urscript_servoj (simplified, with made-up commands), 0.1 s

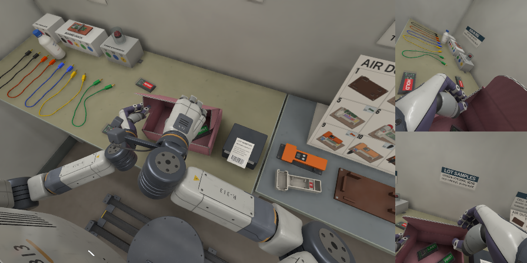R joints 43 31 -71 138 -8 -89 91, 455 -7 290, 43 39 -81, 90 -12 42, 32, tips 15 23 124, 21 70 125, 4 70 125, -13 71 121, -28 73 109. L joints -2 22 -40 114 -54 -77 160, 505 188 147, 93 -18 -32, -16 -98 9, 0, tips 15 -36 124, 21 -51 126, 4 -52 124, -13 -49 121, -28 -49 109. Torso joints 867. Base. Camera 229 -204 734, 39 26 -88, 43 -90 -7
right: servoj([0.7510, 0.5443, -1.2380, 2.4124, -0.1396, -1.5478, 1.5905])
right: rq_move(169)
right: set_thumb([0.015, 0.023, 0.124])
right: set_index([0.021, 0.070, 0.125])
right: set_middle([0.004, 0.070, 0.125])
right: set_ring([-0.013, 0.071, 0.121])
right: set_little([-0.028, 0.073, 0.109])
left: servoj([-0.0357, 0.3918, -0.7055, 1.9914, -0.9355, -1.3361, 2.7907])
left: rq_move(255)
left: set_thumb([0.015, -0.036, 0.124])
left: set_index([0.021, -0.051, 0.126])
left: set_middle([0.004, -0.052, 0.124])
left: set_ring([-0.013, -0.049, 0.121])
left: set_little([-0.028, -0.049, 0.109])
set_torso([0.867])
set_base([0.000, 0.000, 0.0000])

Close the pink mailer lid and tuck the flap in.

right: servoj([0.8394, 0.5203, -1.2422, 2.3689, -0.0115, -1.5282, 1.4552])
right: rq_move(170)
right: set_thumb([0.015, 0.023, 0.125])
right: set_index([0.021, 0.071, 0.125])
right: set_middle([0.004, 0.071, 0.126])
right: set_ring([-0.013, 0.072, 0.121])
left: servoj([-0.0298, 0.3909, -0.7058, 1.9815, -0.9230, -1.3281, 2.7864])
left: set_thumb([0.016, -0.050, 0.120])
left: set_index([0.020, -0.044, 0.124])
left: set_middle([0.004, -0.051, 0.124])
left: set_ring([-0.012, -0.046, 0.120])
set_base([0.000, 0.000, 0.0002])
